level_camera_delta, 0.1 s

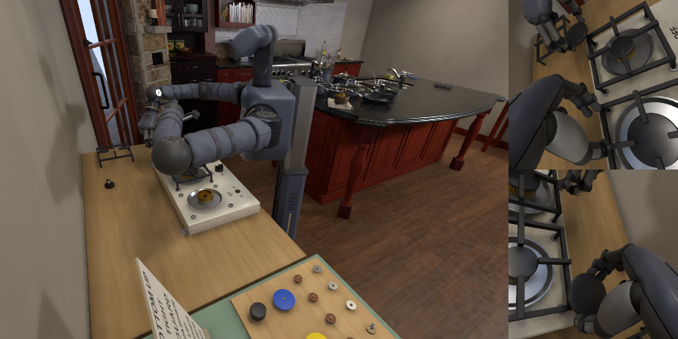R -434 518 1103, 0 100 0, -6 0 -100, 55, tips 15 12 125, 24 82 125, 6 82 125, -10 42 57, -22 41 51. L -307 502 934, 10 99 -9, 70 -13 -70, 38, tips 15 -19 125, 24 -73 125, 6 -72 125, -10 -41 66, -21 -39 59. Base. Camera 645, 3 50 87, 100 -5 0

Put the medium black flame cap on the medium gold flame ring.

R535496458500503500485t501518498i499492500m500491498r500500500l501499500 L463501457502472503490t500494500i500504500m500504500r500500500l500500500 B500500500
